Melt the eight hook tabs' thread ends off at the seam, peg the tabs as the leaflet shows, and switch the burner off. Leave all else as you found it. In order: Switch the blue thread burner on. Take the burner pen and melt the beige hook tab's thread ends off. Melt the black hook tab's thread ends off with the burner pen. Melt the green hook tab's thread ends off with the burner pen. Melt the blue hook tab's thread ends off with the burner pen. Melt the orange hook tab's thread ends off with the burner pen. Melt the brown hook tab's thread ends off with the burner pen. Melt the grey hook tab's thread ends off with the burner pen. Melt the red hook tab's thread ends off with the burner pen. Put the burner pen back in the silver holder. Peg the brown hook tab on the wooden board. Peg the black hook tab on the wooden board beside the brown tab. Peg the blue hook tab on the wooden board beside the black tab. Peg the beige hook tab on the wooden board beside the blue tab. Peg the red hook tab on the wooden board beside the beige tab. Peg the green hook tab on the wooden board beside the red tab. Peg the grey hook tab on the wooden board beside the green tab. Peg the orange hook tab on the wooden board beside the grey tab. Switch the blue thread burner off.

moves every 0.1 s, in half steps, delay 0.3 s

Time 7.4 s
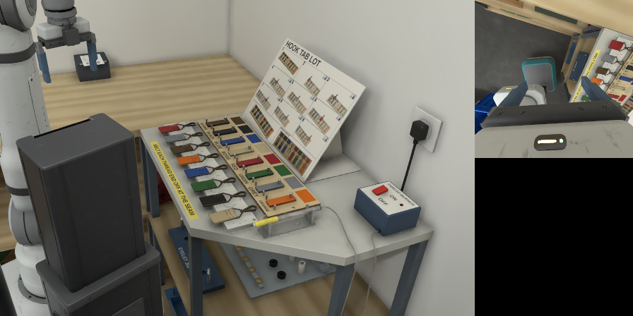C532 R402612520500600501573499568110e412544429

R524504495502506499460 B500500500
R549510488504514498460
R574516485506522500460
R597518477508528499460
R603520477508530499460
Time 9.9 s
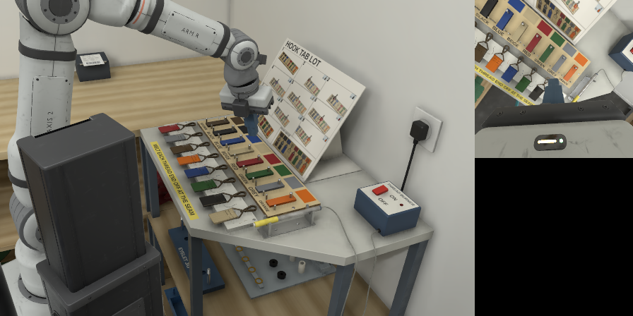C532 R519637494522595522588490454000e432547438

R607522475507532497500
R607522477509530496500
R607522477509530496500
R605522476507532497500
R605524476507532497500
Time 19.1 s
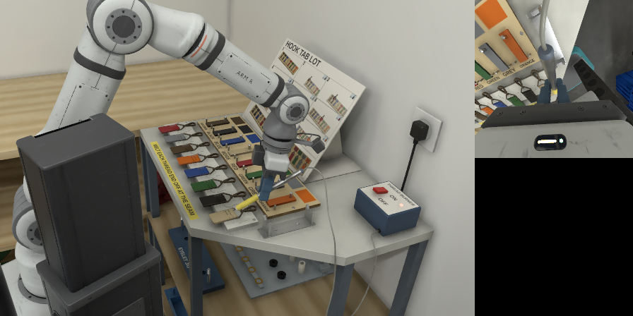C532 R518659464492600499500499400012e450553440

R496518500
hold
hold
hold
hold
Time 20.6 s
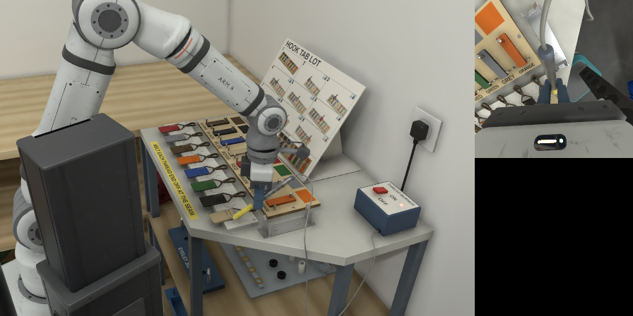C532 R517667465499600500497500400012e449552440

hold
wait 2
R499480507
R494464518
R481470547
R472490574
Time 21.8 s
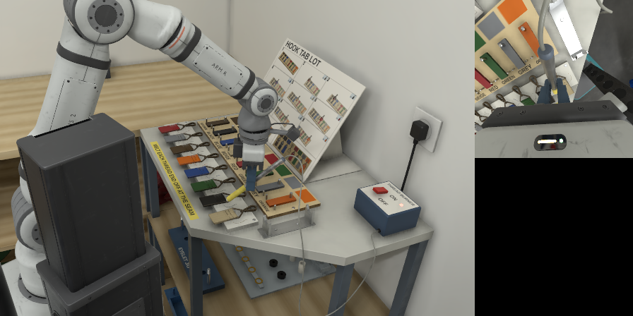C532 R512662479499600499497499400012e445551444

hold
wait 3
R502508504
R502514506
R502518506
R502514504
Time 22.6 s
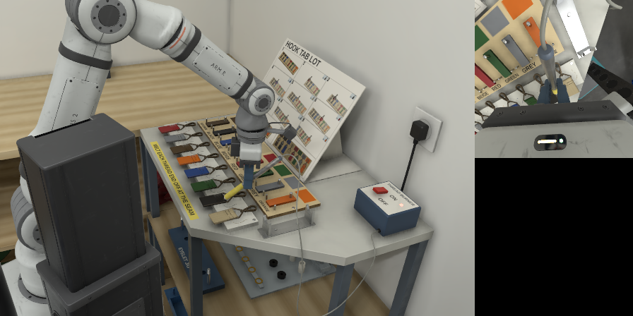C532 R511663480499600500497500400012e446552445

R501508502
hold
hold
hold
hold
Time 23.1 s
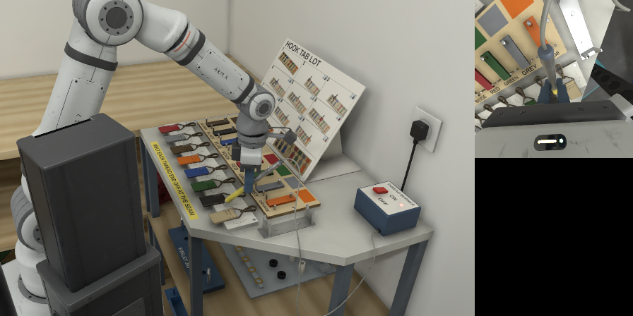C532 R512667481499600500497500400012e448553446

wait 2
R498480505
R490464513500504500500
R469470535500516500500
R453490554500526500500
R458504550500522500500
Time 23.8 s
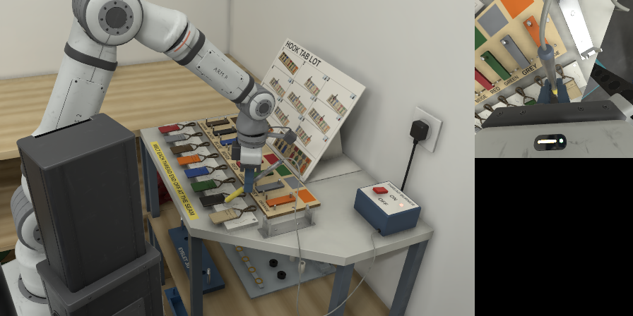C532 R511663483499600500495500400012e446552445

R474510530501514502500
R488508514501506502500
hold
hold
hold
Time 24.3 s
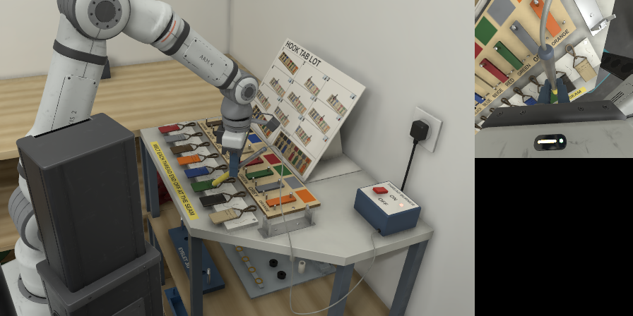C532 R502663493498600500480500402012e442551448

hold
hold
hold
R503508501
R503514503
R504518505
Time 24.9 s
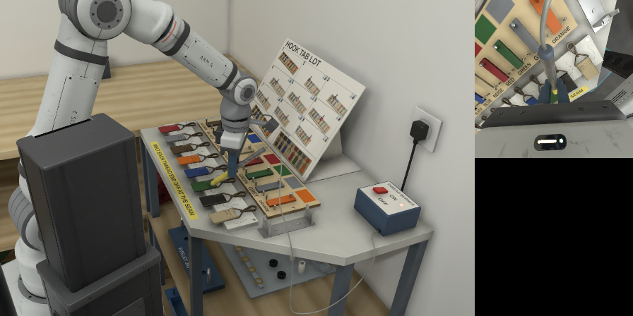C532 R502663493498600500480500402012e442551448

R503516503
hold
R500502500
hold
hold
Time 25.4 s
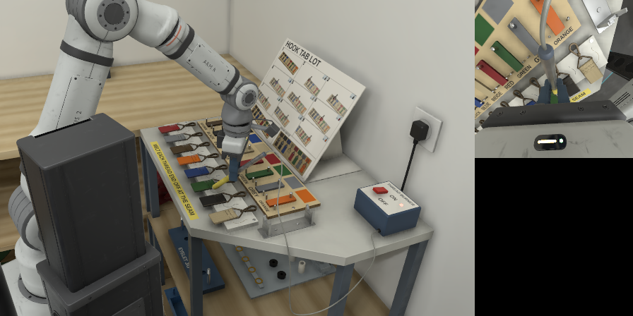C532 R503667493498600500480500402012e445553450

hold
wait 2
R498480505
R494464516500504500500
R483470542500516500500
R476490566500526500500
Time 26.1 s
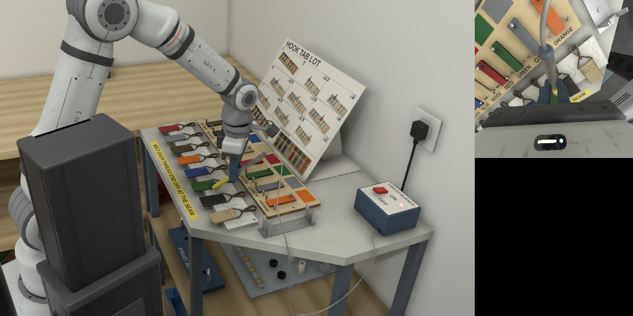C532 R503664494498600500479500402012e444552450

R477506559500522500500
R485512537500514500500
R494508516
hold
hold
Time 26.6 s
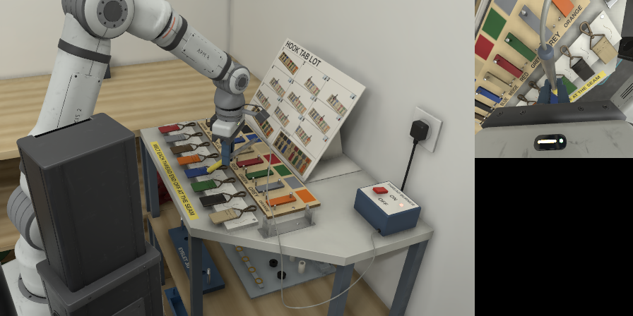C532 R498663506499600500463500407012e442553454

hold
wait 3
R501506502
R503514503
R503516503
R503514503
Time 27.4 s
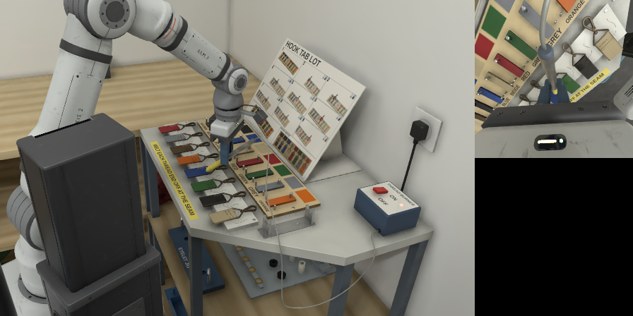C532 R498664507499600501463500407012e443553455

hold
hold
R500500500
hold
hold
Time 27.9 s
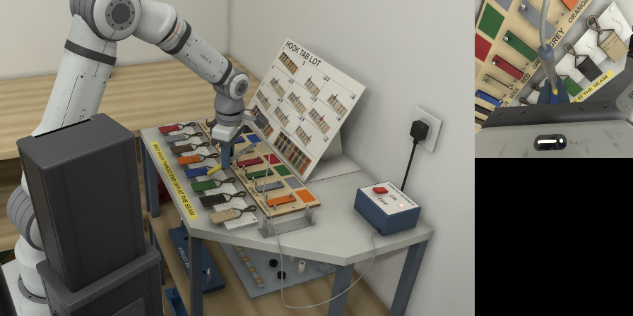C532 R499667507498600500463500407012e444554456

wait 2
R496480506
R489462515
R472470542
R458492567
R462508561
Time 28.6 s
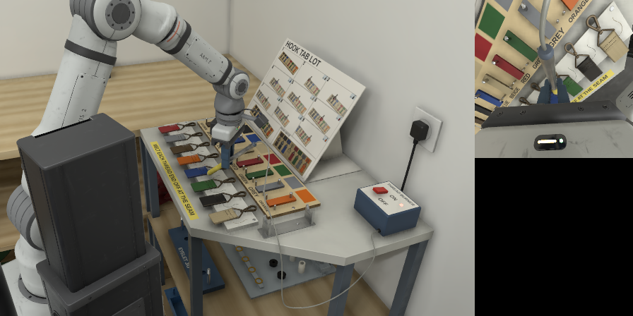C532 R497663509499600501463500407012e443553456

R476510540
R488506518
R496502506
hold
hold
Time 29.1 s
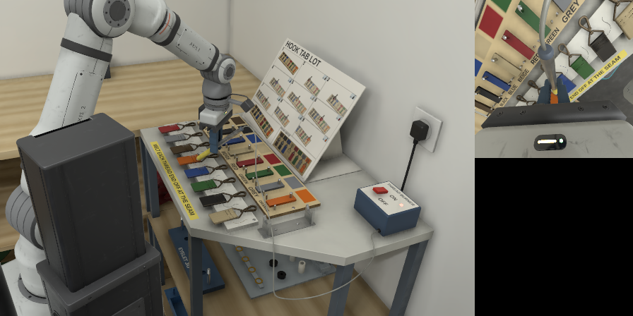C532 R490663521498600500463500407012e441555461

R500500500
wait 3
R501506502
R502514504499502498500
R502516504
R501514502500500500500
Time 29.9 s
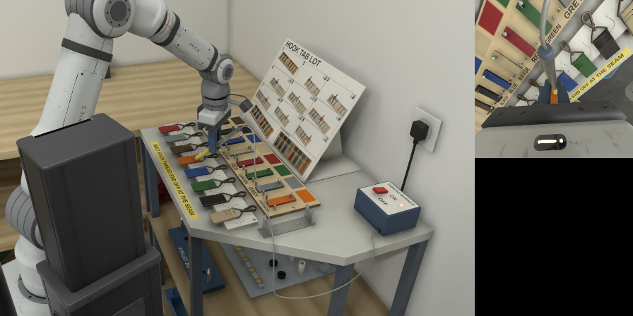C532 R490664521498600501463500407012e441555462

R500508500
hold
R500500500
hold
hold
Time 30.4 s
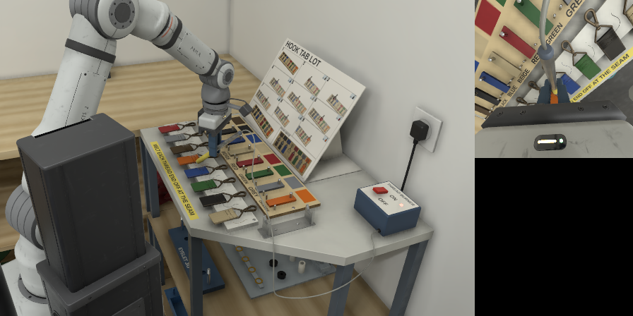C532 R490667522499600500463500407012e442556463

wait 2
R498480505
R494462518
R485470547
R478492572
R480506567
R485510543
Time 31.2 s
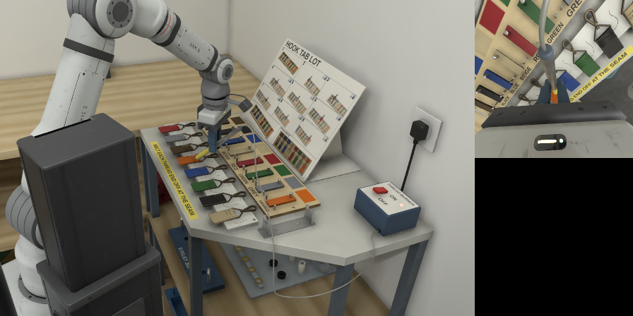C532 R488662527499600501463500407012e441556464

R492508518
hold
R500500500
hold
hold
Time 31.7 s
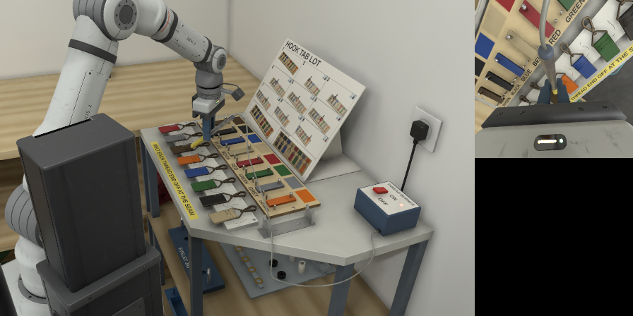C532 R485663537499600500463500407012e441559470

hold
hold
R501506502
R502514504
R502516506
R502514506
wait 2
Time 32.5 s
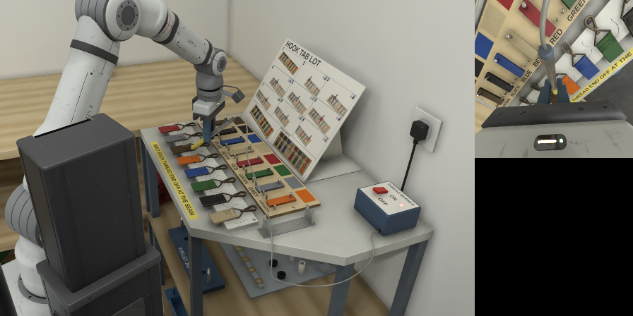C532 R485666538499600500463500407012e442560472

hold
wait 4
R498480505
R491464515
R473470539
R458490565
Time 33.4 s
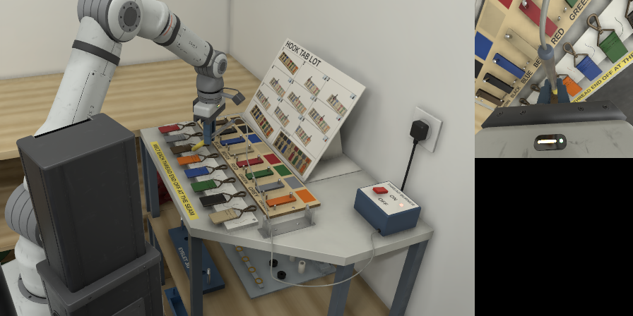C532 R485666538499600500463500407012e442560472

R462506561
R475512539
R489506515
hold
hold
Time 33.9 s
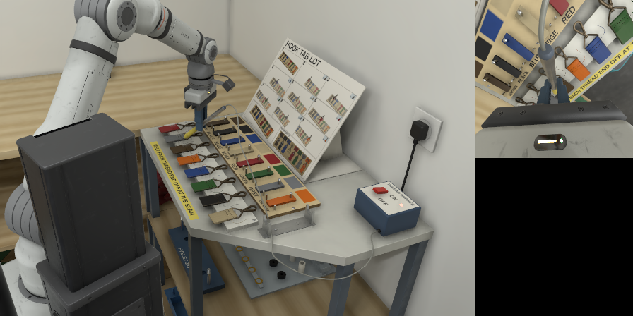C532 R477663551499600500463500407012e439563478

R500500500
hold
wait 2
R501506502
R500514504
R500518506
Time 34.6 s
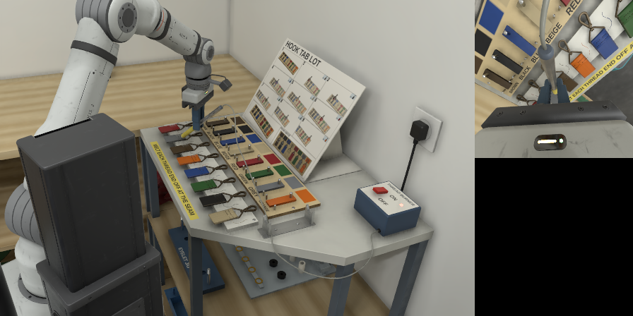C532 R477663552499600501463500407012e439563478

R500516506
R502510504
hold
hold
hold
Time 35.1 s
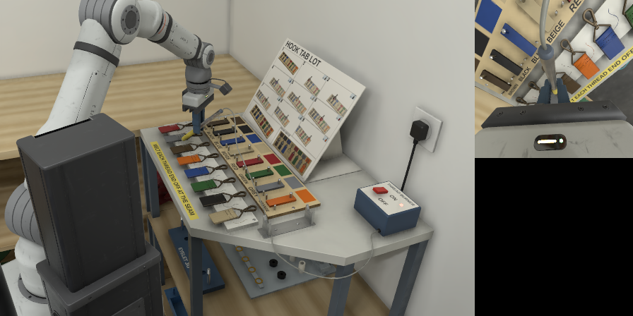C532 R477667553499600500463500407012e440565481

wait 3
R498480505
R493464514499500498500
R478470541
R467490566
R470506562
R481510538
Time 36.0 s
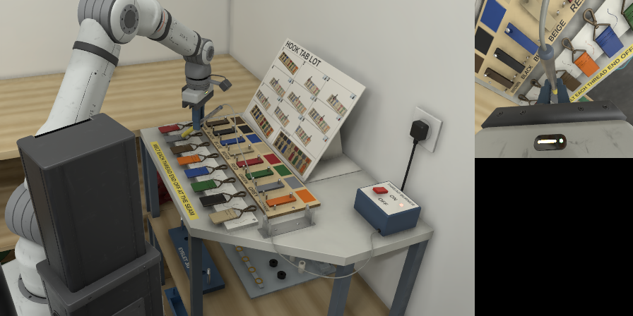C532 R475661557500600500463500407012e438565481

R492506516
hold
hold
R500500500
hold
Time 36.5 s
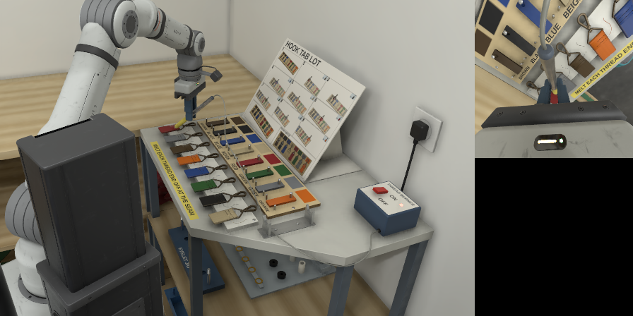C532 R470663567499600500463500407012e437569488

hold
hold
hold
hold
hold
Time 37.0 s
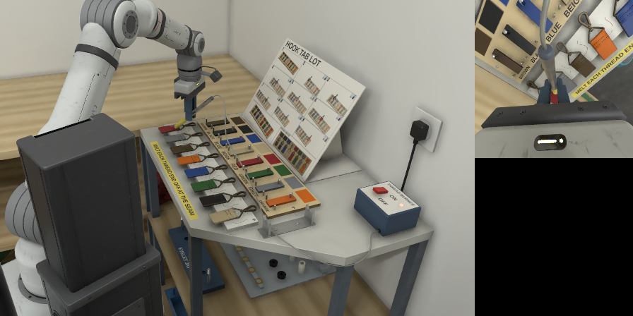C532 R470663567499600500463500407012e437569488

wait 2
R506506504
R511514511
R514518512
R511514511
R507506506
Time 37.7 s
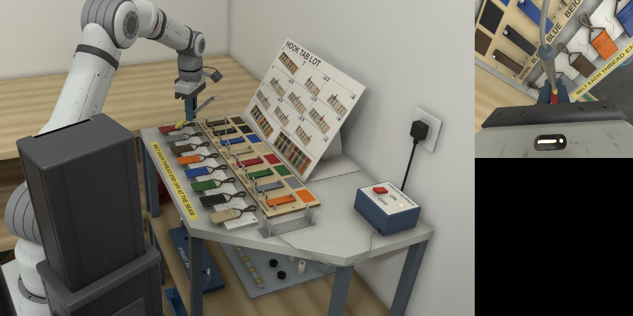C532 R471665568499600500463500407012e438571489

R503502501
hold
hold
R500500500
hold
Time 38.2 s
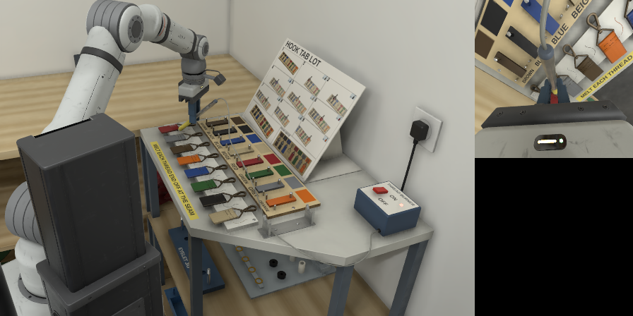C532 R473667569499600500463500407012e439572491

hold
R502474499
R504448494
R512424476
R520414455501498502500
R528418437
R536428425500496500500
R542440418498488501500
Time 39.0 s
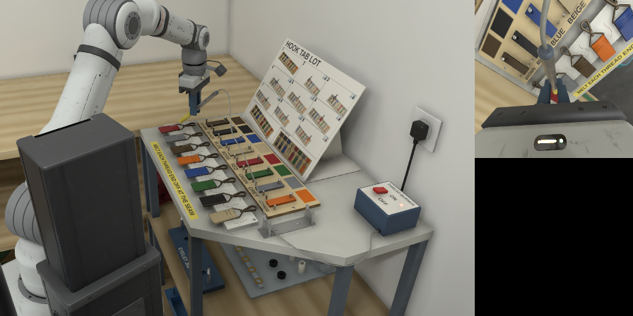C532 R475652564499600501463500407012e438566483

R545448414498480501500
R547452414499478498500
R548456411499480498500
R549456410498480501500
R549458410498480501500
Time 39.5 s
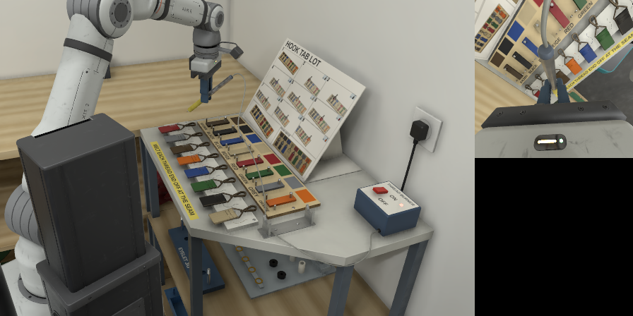C532 R485637544499600501473500404012e438556466

R549458410500482500500
R549458410500482500500
R549458410498480501500
R548460411497480499500
R549464408499482498500
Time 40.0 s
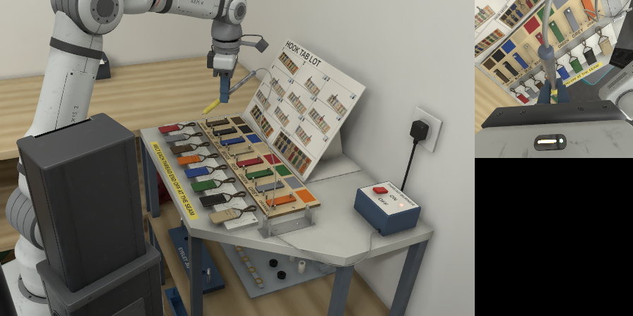C532 R498625519499600501491501400012e437551452

R551470408500482500500
R554478406498480501500
R554488406497482503500
R553500404497484508500
R553510404496484510500
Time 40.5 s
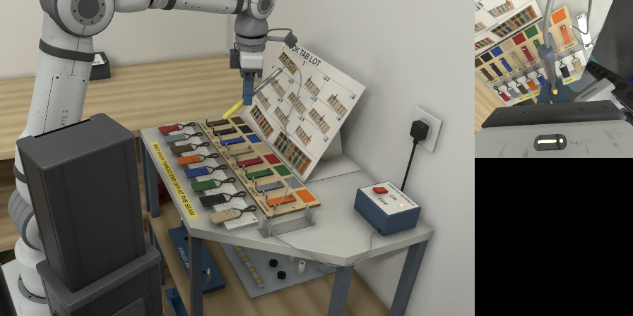C532 R512616494498600501510501400012e437549442

R552520407496486510500
R551528408496486512500
R551534410496486512500
R552540411495486513500
R547554420495482513500
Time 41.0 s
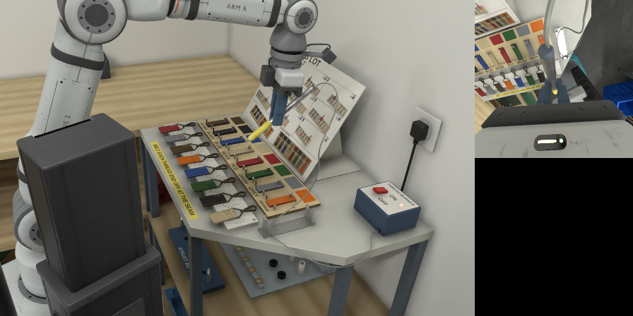C532 R526618468490599497525500403012e448551438

R540566434494482518500
R521568461490488524500
R504568490486496530500
R489570515483498533500
R479574533484500535500
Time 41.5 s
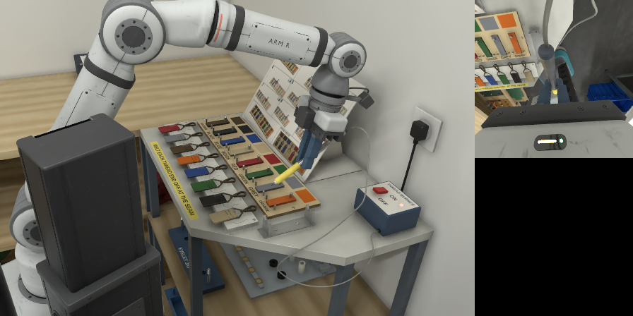C532 R539632447476597491539501408012e466560437

R472576546484500535500
R470578553486500534500
R472578553487500531500
R475576543488500529500
R483564527492500518500
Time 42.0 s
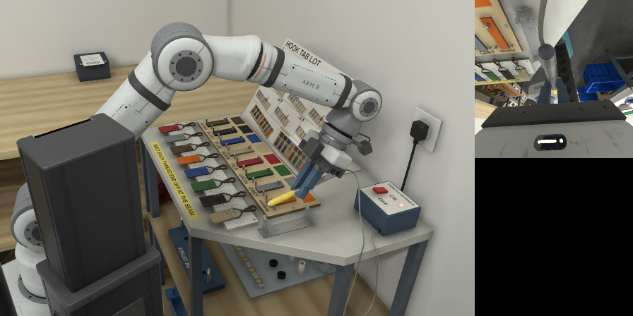C532 R534652454448582477540500408012e483576447

R493550514
R497526503
R498508501
hold
hold
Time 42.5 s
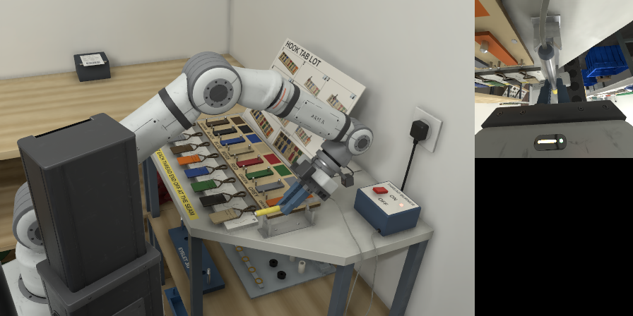C532 R530670462434570471540500409012e490587453

hold
hold
hold
hold
hold
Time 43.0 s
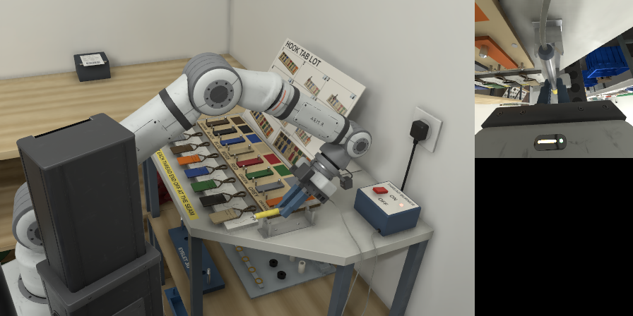C532 R530670463435570471540500409012e490587453

hold
hold
R500512500
R500524500
R500530500500502500500
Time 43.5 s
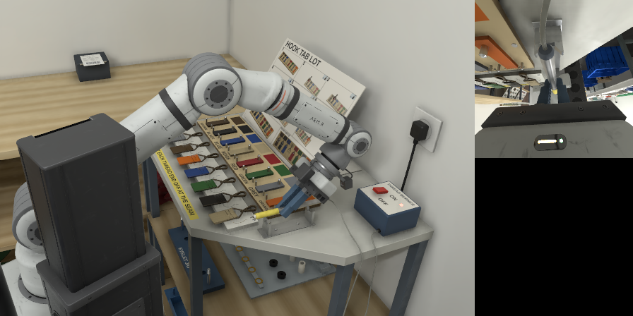C532 R530670463435570471540500409012e490587453

R501526502
R500516500
hold
hold
hold
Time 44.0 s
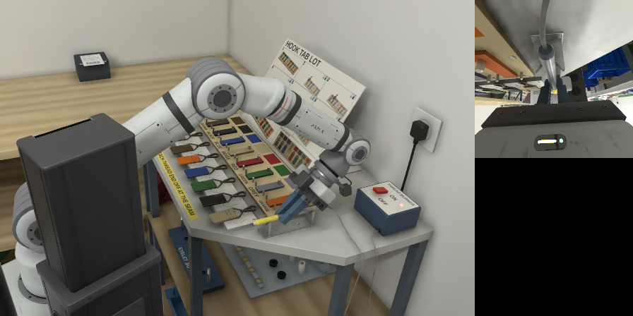C532 R530676463434570472539500408012e492590454

hold
R498500501500500500520
hold
hold
R500500500
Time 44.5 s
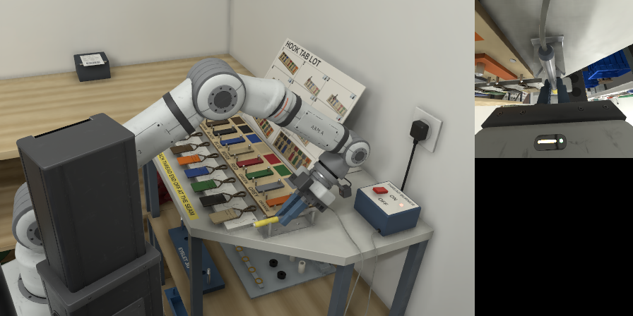C532 R530676463435570472540500408012e492590454

hold
hold
hold
hold
hold
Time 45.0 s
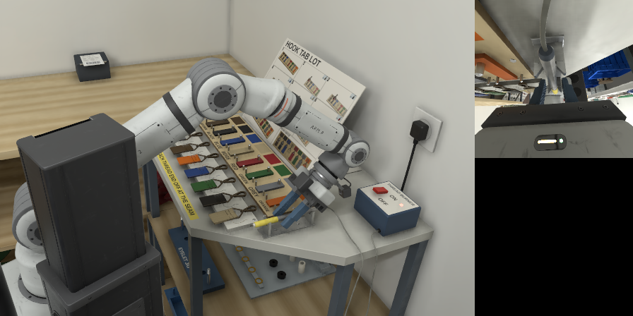C532 R530676463435570472540500408032e492590454

R500478500
R499454503500500500520
R487438516501500497500
R473438535503500492500
R456462557505498487500
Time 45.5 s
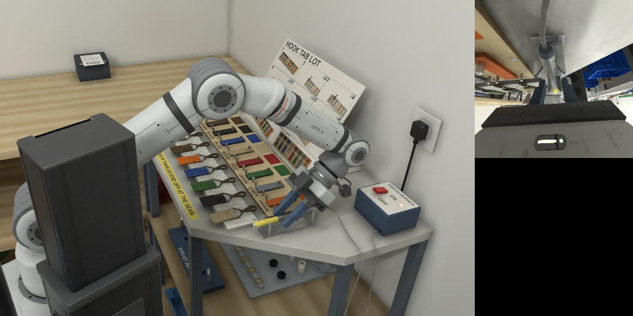C532 R530673463435570472540500408032e490588453

R444492573508500482500
R438506580509500481500
R438506580509500481500
R438506580509500479500
R438506580509500479500
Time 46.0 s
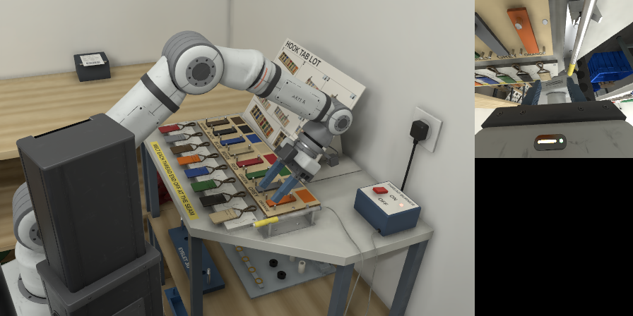C532 R519664476443578475540500408052e476574458

R438504580509500481500
R438504580509500481500
R438504580509500481500
R438504580511500480500
R440506579509500481500
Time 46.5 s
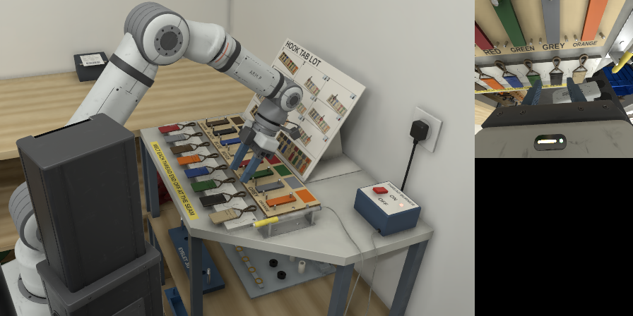C532 R502665498459589481541500409052e460565463

R440504579509500479500
R440504581509500479500
R438504580509500481500
R440504579509498481500
R440504579511498480500
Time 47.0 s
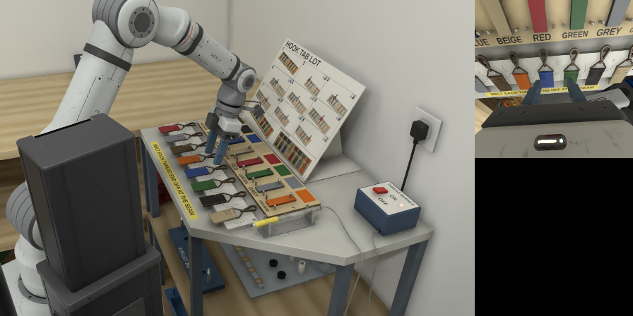C532 R483667522479597490541499409052e446560468

R440508579511500480500
R446512572509500481500
R462520550505500487500
R480526525
R493520509502500499500
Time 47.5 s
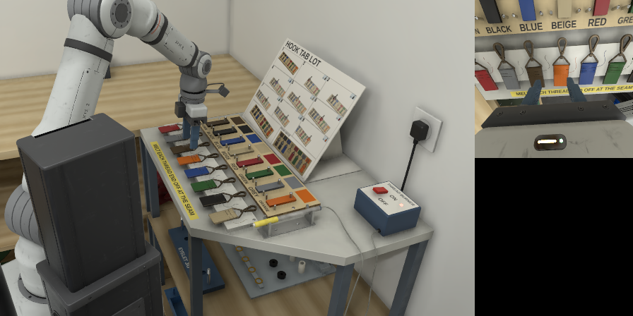C532 R468668542496600498541500409052e435560475

hold
hold
hold
hold
hold
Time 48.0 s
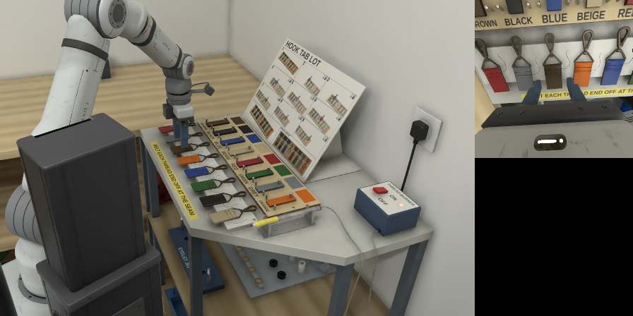C532 R464673547500600500542500409052e434561478

hold
R500512500
R500526500
R501530502
R501526502
R500516500
hold
